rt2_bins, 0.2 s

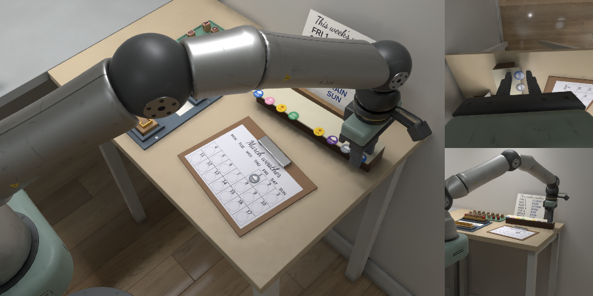R 654 -304 837, 0 0 -100, -100 -4 0, 31. Camera 152 -555 1548, 36 50 -79, 74 -67 -9

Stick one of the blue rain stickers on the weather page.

0 128 128 128 128 128 128 211
